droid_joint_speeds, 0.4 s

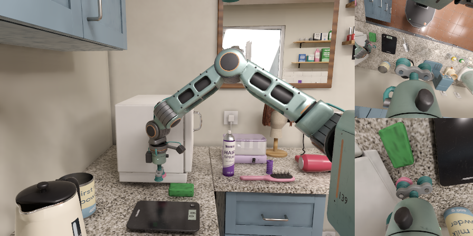R joints 130 21 4 85 29 -38 -33, 589 -433 80, 0 -11 -99, 1 99 -11, 0. L joints 165 -7 44 50 -13 -115 56, 386 -19 603, 0 0 -100, 0 100 0, 40. Torso joints 691. Camera 446 500 474, 8 -98 -18, -100 -8 -1

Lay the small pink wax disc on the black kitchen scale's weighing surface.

[0.08, -0.16, 0.35, 0.34, 0.03, 0.12, 0.44, 1.00, 0.01, 0.00, 0.00, 0.01, 0.00, 0.00, 0.00, 0.00, 0.000]
